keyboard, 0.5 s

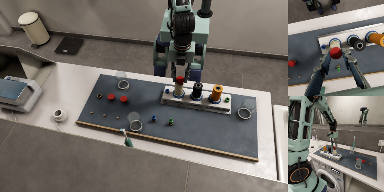R 93 733 614, 0 100 -1, 98 0 -18, 36. Base. Camera 914, -8 81 58, 100 9 0

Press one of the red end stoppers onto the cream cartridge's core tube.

> a2 f9 w2 x10
